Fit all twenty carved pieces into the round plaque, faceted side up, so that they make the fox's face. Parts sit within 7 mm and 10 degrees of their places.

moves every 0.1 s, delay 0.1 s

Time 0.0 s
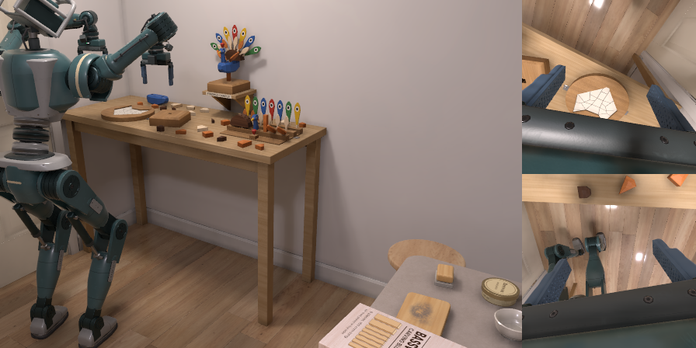C521 R395603782500600501595500469110e416540710 L320594817500600500405500531110e245552815

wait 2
R502499499500501500500
R505499498501503500500
R508498497501505500500
R511498496501507500500e501502490
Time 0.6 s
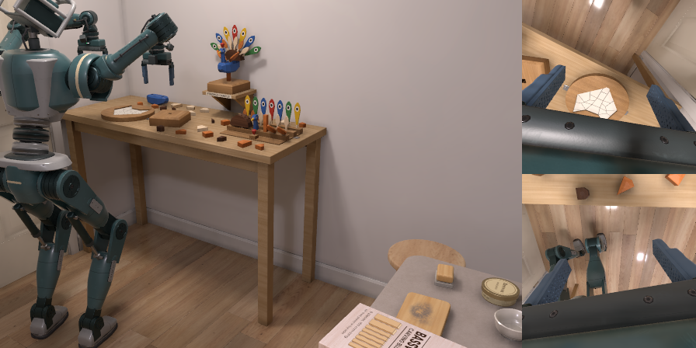C521 R396603781500600501594500466110e416540709 L320594817500600500405500531110e245552815

R514497494502510501500e501502487
R516497493502511501500e502504483
R518497491502513501500e503507482
R520498490503514502500e503509480
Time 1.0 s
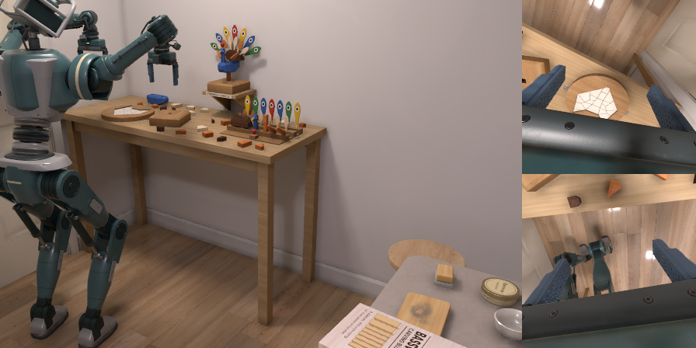C521 R402602779499600504588503453110e417542704 L320594817500600500405500531110e245552815

R520499488503516503500e504511478
R520501487503517503500e504513479
R520503487502518504500e505516479
R519505487502518505500e505518479
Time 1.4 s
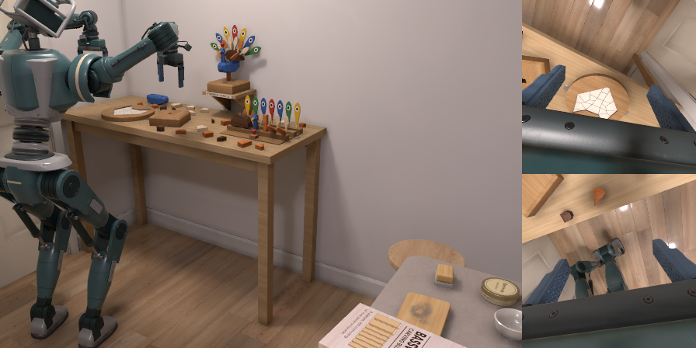C521 R411602773496599509574509434110e419547695 L320594817500600500405500531110e245552815

R518507487502518506500e505521480
R516509488502518507500
R512511490502518508500
R509514493502517509500e506528487
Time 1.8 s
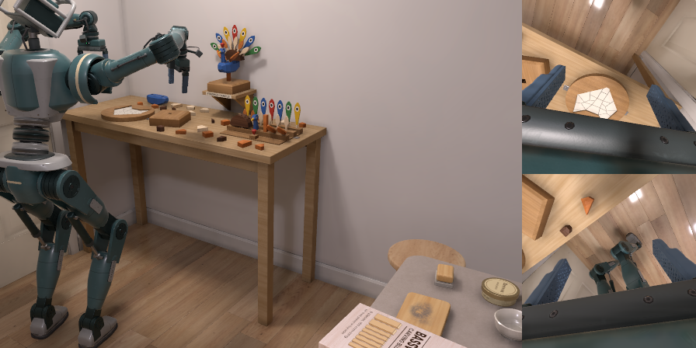C521 R418605768489598514553518417110e421556686 L320594817500600500405500531110e245552815

R506516496501516509500e508532492
R502517499500515510500e508532497
R498518503499513510500e507530500
R494518506498512510500e507529505
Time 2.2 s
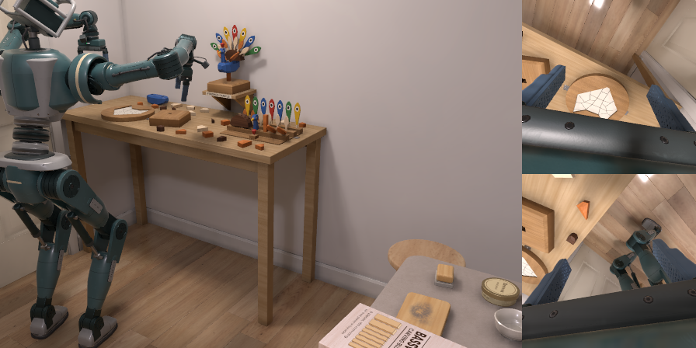C521 R420612767479596520529525408110e424568682 L320594817500600500405500531110e245552815

R491517509497510509500e508529510
R489516513497509508500e509527514
R486514516496508507500e507524518
R484512518496506506500e507521522
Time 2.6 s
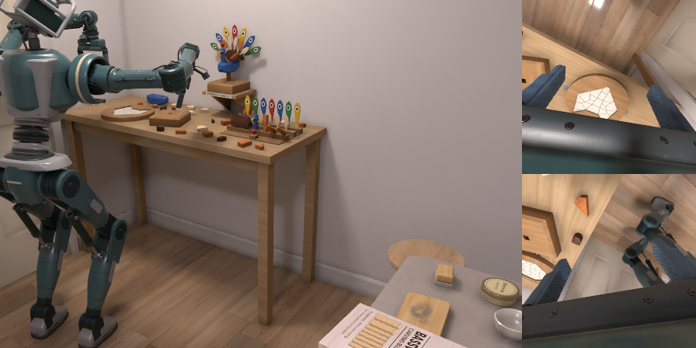C521 R416619772469593520512524404110e427580686 L320594817500600500405500531110e245552815

R482510519495505505500e506516524 Le501500500
R482508519495504503500e506511526
R481505520494504501500e505507530
R481503520494503499500e504502530 Le500500500
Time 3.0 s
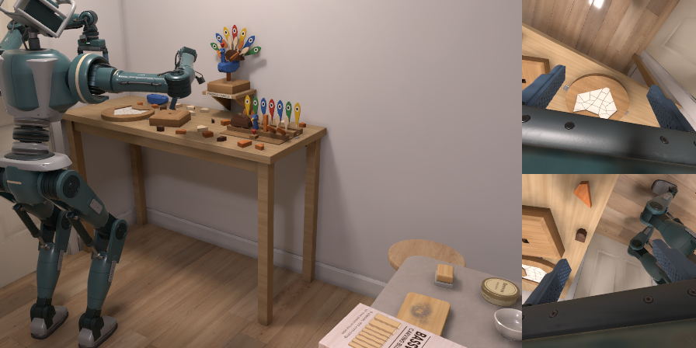C521 R409623779465592515504518402110e429587696 L320594817500600500405500531110e245552815

R484501518494503497500e503498529
R486499517495503496500e502495528
R487498515495503495500e500490526 Le500500500
R489496514495503494500e499487524 Le499501500
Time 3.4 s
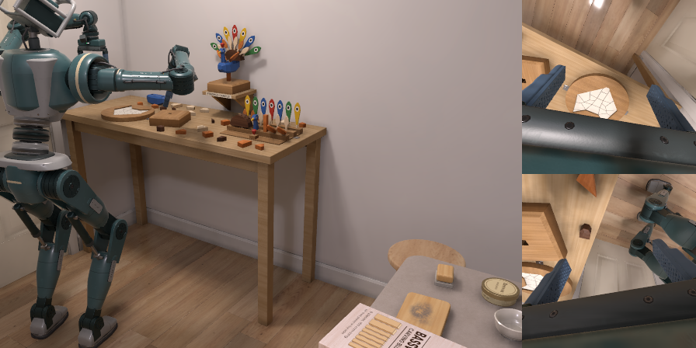C521 R402623787469595509500509400110e430587708 L320594817500600500405500531110e245552815

R492495512496503493500e498486522
R495494511496503492500e498486519
R497494509497504491500e497484517
R498493508497504491500e497484514
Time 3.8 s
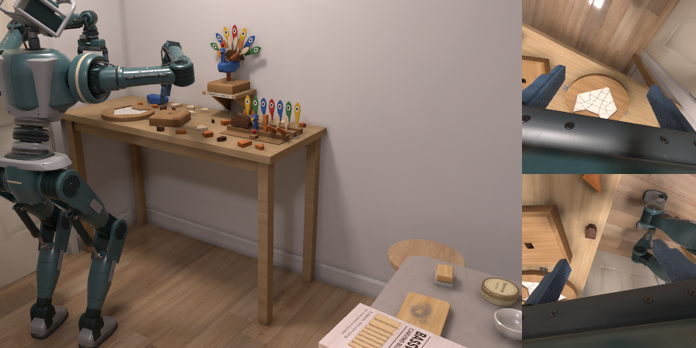C521 R399621792480598503496503400110e430581718 L320594817500600500405500531110e245552815

R499493507498504492500e496484513
R500493506498503493500e496485512
R501494505499503493500e496487510
R502494504499503494500e497488506
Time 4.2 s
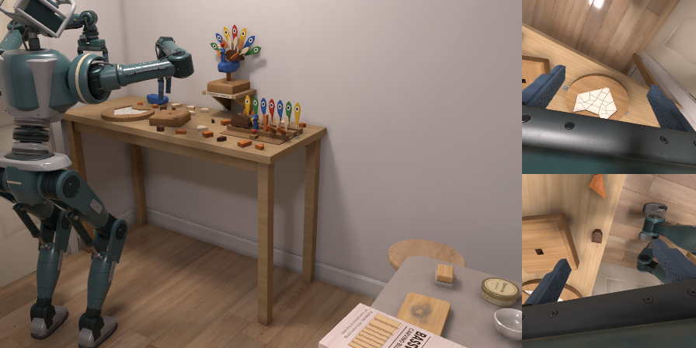C521 R399618795492600501490500400110e428575724 L320594817500600500405500531110e245552815

R502495502499503495500e497490505
R502496502499502496500e498492503
R501497501500501497500e498494503
R501498501500501498500
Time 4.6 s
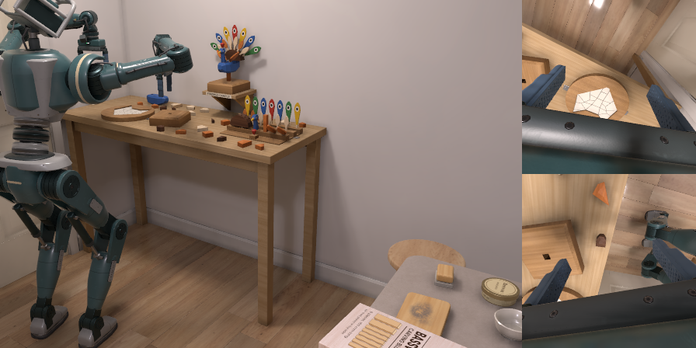C521 R399616796499600500487500401110e427570726 L320594817500600500405500531110e245552815

hold
hold
hold
R500498500 L500498500
R500492500e500492500 L500492500e500491500
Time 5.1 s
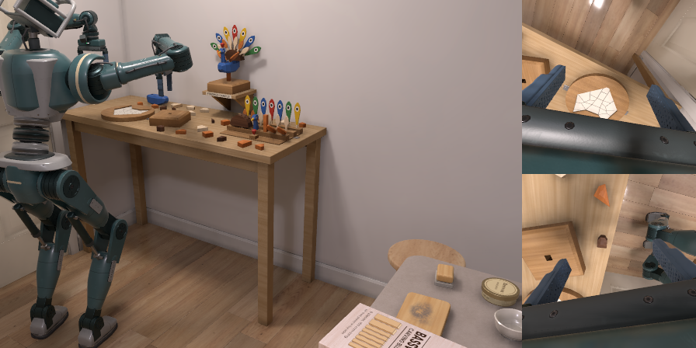C521 R400616796500600500486500401110e427569727 L320594817500600500405500531110e245552815

R500484500e500483500 L500483500e500482500
R499477500e500477500 L500476500e500477500
R500473499e500476500 L500473500e501476499
R500474500e500477500 L500474500e501477499
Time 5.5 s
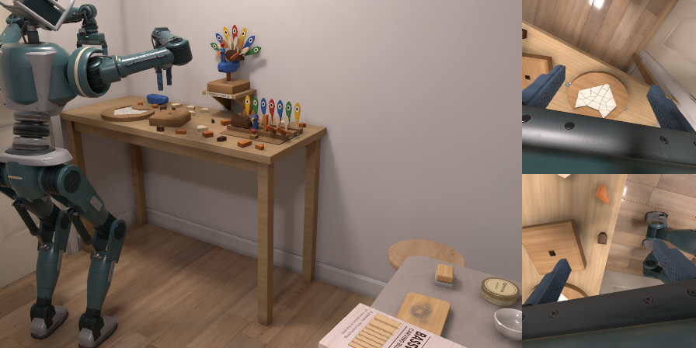C521 R399608796500600500486500401110e427563727 L320586817500600500405500531110e245546815

R500478500e500479500 L500478500e500478500
R500479500e500478500 L500479500e500479500
R500479500e500478500 L500479500e500479500
R500483500e500481500 L500484500e499481501
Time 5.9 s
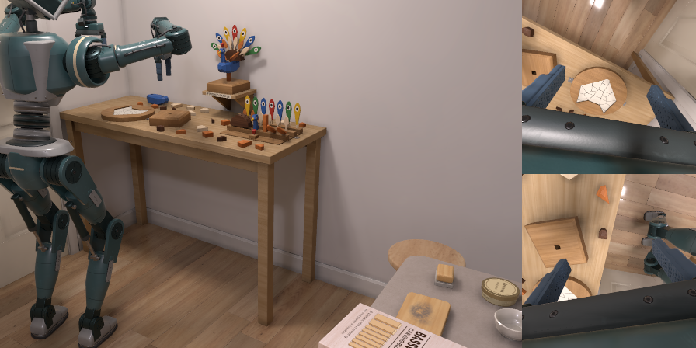C521 R400598796500600500486500401110e427554727 L320576817500600500405500531110e245536815

R500491500e501487500 L500492500e499487501
hold
hold
hold
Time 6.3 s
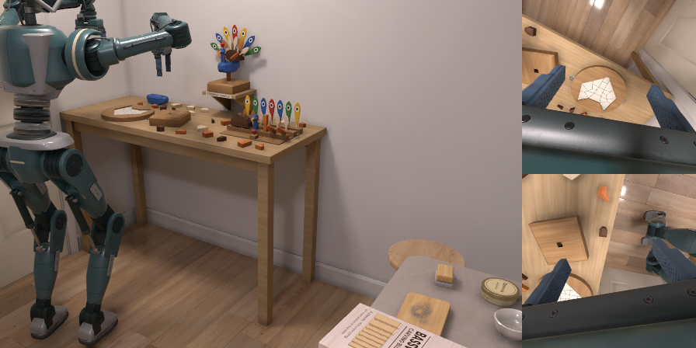C521 R400595796500600500486500401110e427548726 L320573817500600500405500531110e245531815

hold
hold
B503498498
B510493495
B519487491
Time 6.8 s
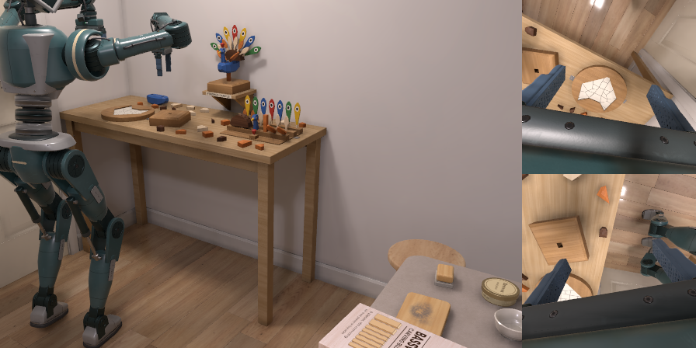C521 R400594796500600500485500401110e427548727 L320573817500600500405500531110e245531815

B527482487
B535477482
B541472479
B547468477
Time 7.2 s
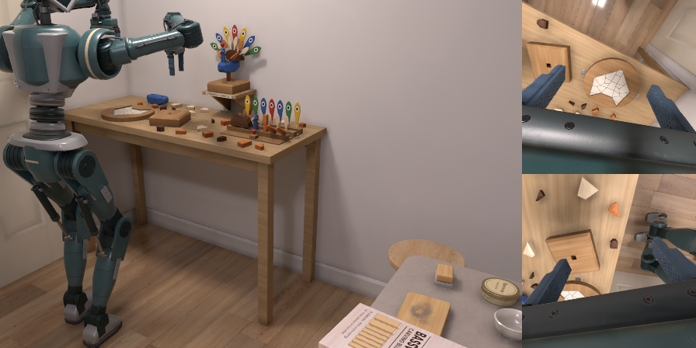C521 R415595800500600500481500402110e437548729 L336573825500600500406500535110e259531825

B551465475
B554463473
B555461471
B555461472
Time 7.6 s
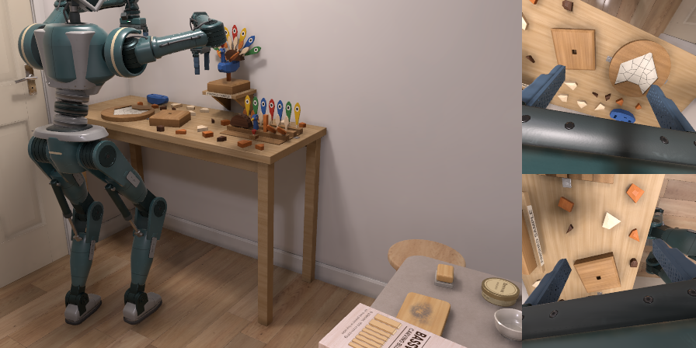C521 R443595807500600500474500403110e459548734 L366573838500600500409500542110e288531843

B554462472
B552464474
B549467475
B544470478
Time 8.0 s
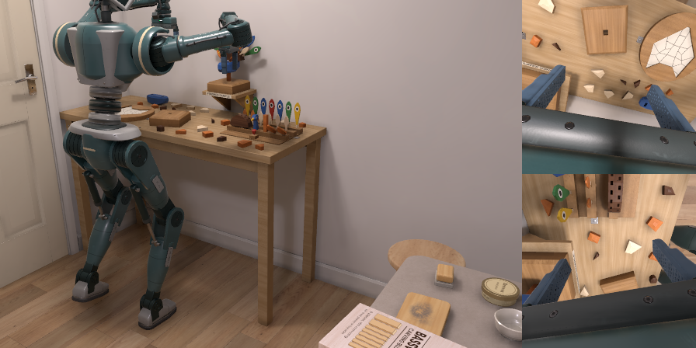C521 R472595811500600500466500406110e482548737 L398573848500600500413500549110e321531859

B537474481
B531479484
B523485488
B515490492
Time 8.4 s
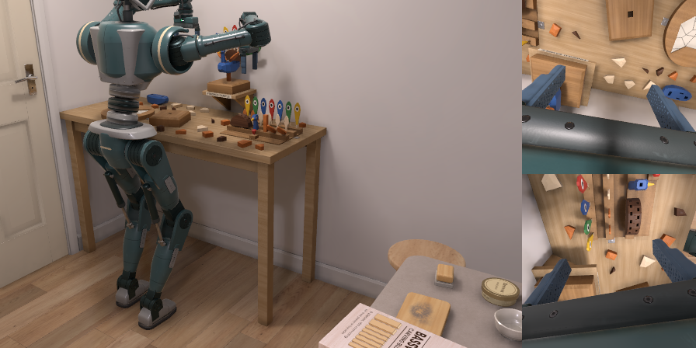C521 R492595812500600500461500408110e499548738 L420573853500600500416500554110e345531869

hold
hold
hold
hold
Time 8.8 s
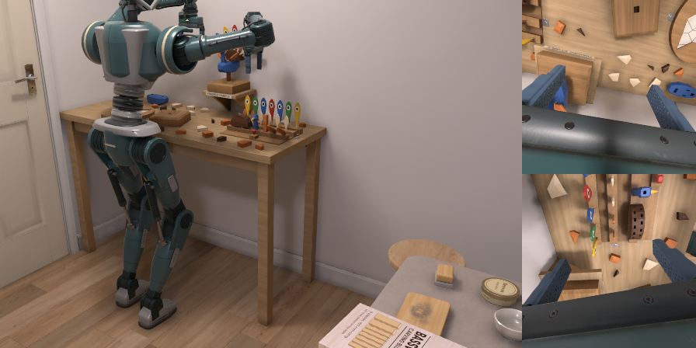C521 R495595812500600500460500408110e503548738 L424573853500600500416500555110e351531872

hold
hold
hold
hold
R504501502500495500473 L497501504500496500460
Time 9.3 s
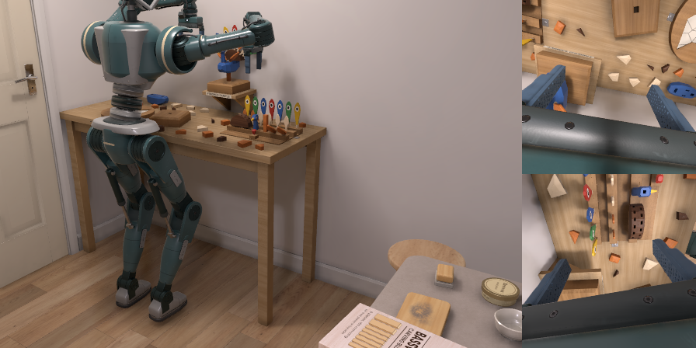C521 R495595812500600500460500408110e503548738 L424573854500600500416500555110e351531872

R510503505500489500500 L493503510500490500460
R518506509500481500500 L485507519500481500460
R525510512500473500500 L479512527500473500460
R531515515500467500500 L475517533500468500460
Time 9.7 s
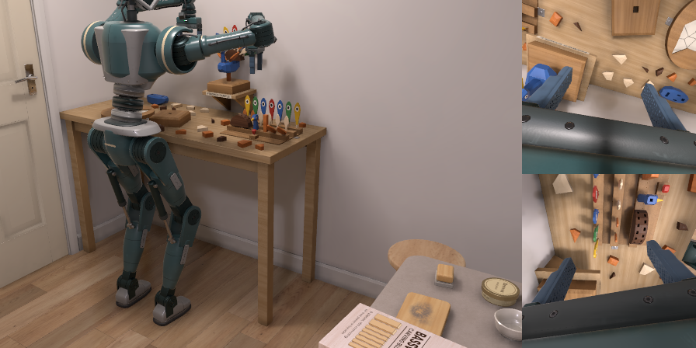C521 R499596814500600500475500403091e503549740 L421575858500600500409500542089e347531873

R533520516500464500500 L474522535500466500460
R533525516500464500500 L473527535500465500462e469510506
R533529516500465500500 L473532535500465500500e471511505
R533536516501471500500 L474536534500467500500
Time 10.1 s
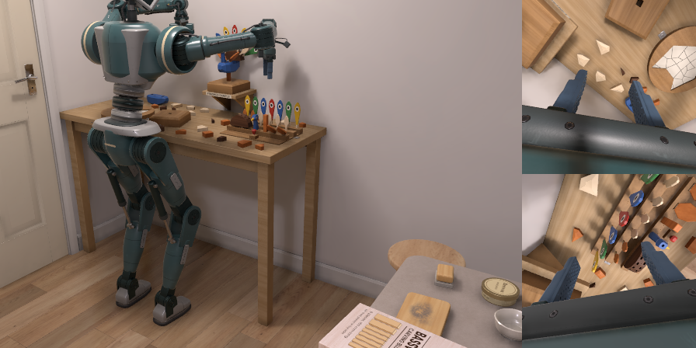C521 R513604821500600499524499403083e504553746 L410584872500600500400500494053e334536876

R533544516501478499500 L475540533500470500500
R530550514500487499500 L478544530500479500500
R525553512e496520525 L480546527500489500500
R519555509e495522522 L482550524500496500500e491513502
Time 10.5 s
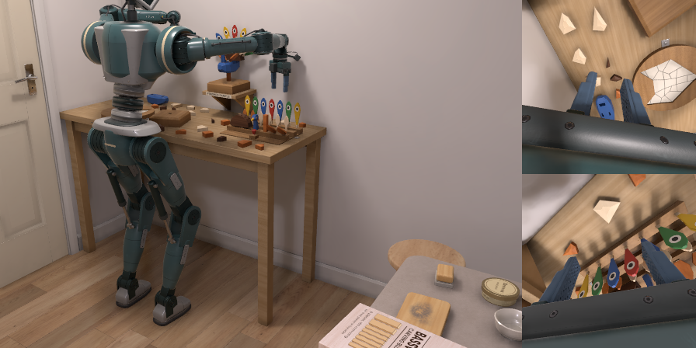C521 R526621827500600499554500416083e503560756 L399600886501600500411501454033e324543879

R514554507e495524519 L484551521500499500500e490520503
R508549504 L487552517
R504540502 L489555514
R502527501 L492555511
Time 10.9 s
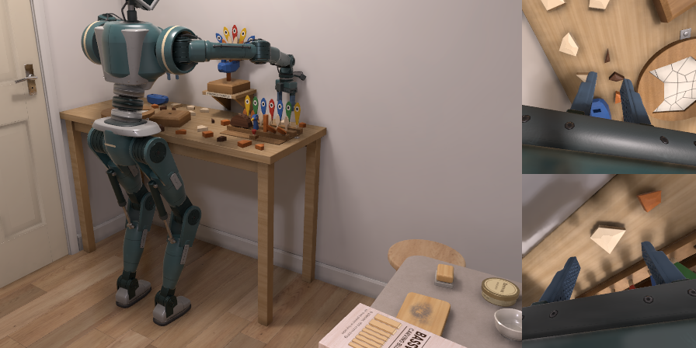C521 R532644830500600499555499416083e501570765 L392622896500600500413500450033e320553880

R501517500501500500500 L494554508
R500508501 L496546505
L498537502
L500526500
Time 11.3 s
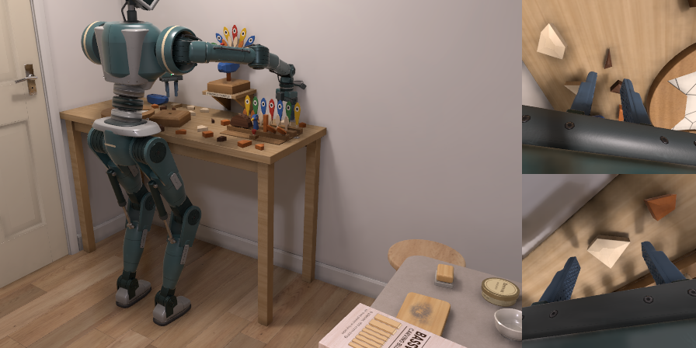C521 R533652830500600500555500416083e500574767 L389644899500600500413500451033e321563881

L500517500
L500508500
hold
hold
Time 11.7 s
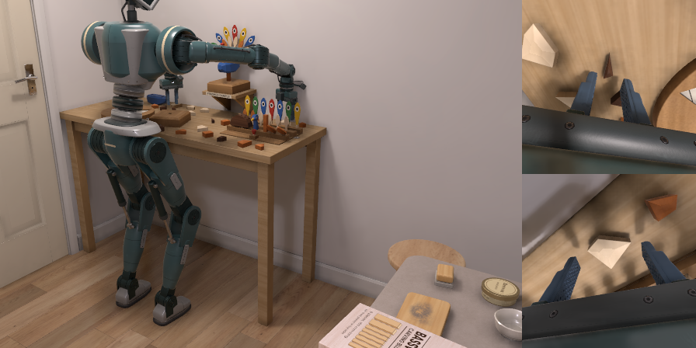C521 R533652830500600500555500416083e500574767 L389653900500600500413500451033e323567881

hold
L500505502
L499510502
L499513502499501500500e504503500
L499512501
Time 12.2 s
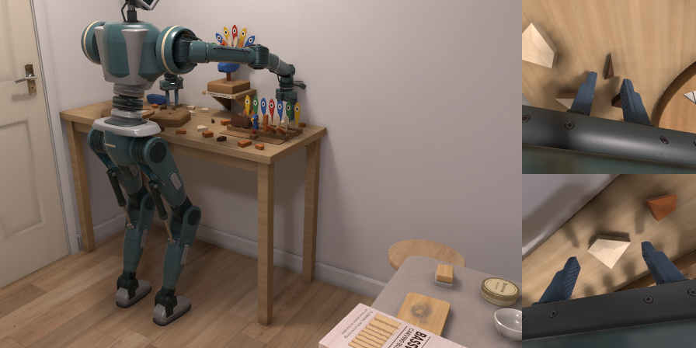C521 R533652830500600500555500416083e500574767 L389655900500600500413500451033e323568881

L500509501
L500506500500500500477
L500502500
hold
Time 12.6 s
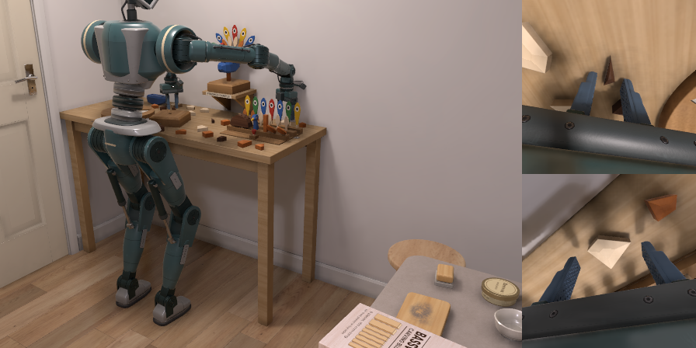C521 R533652830500600500555500416083e500574767 L389658900500600500412500452030e324569881

hold
L500500500
hold
L500499500
L499492500
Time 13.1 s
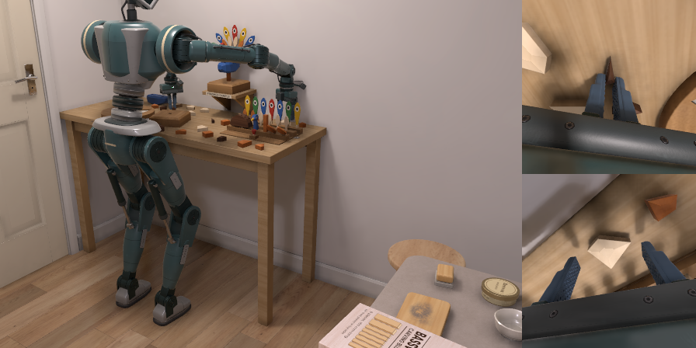C521 R533652830500600500555500416083e500574767 L389659900500600500413500452012e324569881

L497483500500501500500
L485475501501503500500
L471472502501505500500
L455477503500508500500
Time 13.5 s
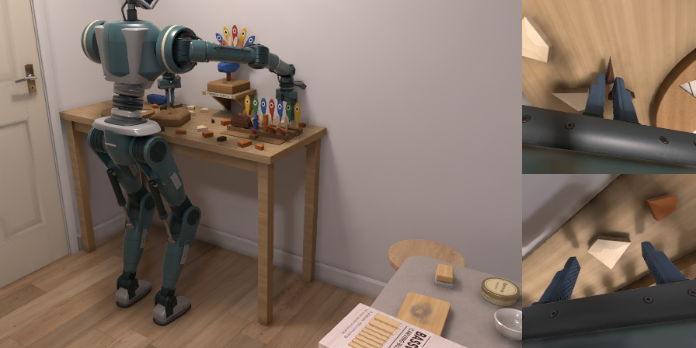C521 R533652830500600500555500416083e500574767 L385651901500600501411500454012e320566881

L444484503499510500500
L438492503499511500500
L438496504500511500500
L439500504500508501500
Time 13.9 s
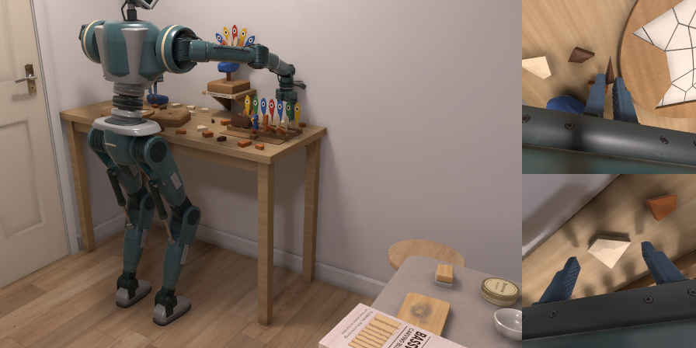C521 R533652830500600500555500416083e500574767 L361645902501600500405501467012e299563875

L441503503500505501500
L449508503500503500500
L459512502
L475514501
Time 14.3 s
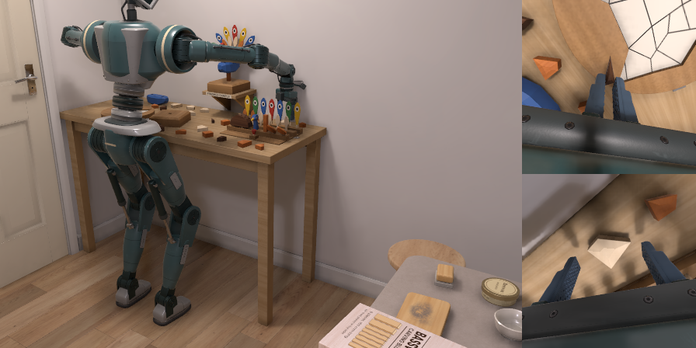C521 R533652830500600500555500416083e500574767 L338647904501600500403501474012e282564864

L489512501
L497507501
hold
hold
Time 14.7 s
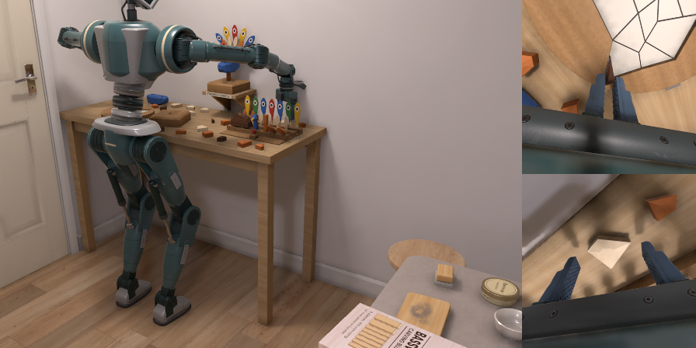C521 R533652830500600500555500416083e500574767 L333651904500600500403500474012e279565861

hold
R500501500 L500500501
R500503499
R500506499 L499501502500499500500
R500507499 L498501503
R499506500 L498502503500499500500
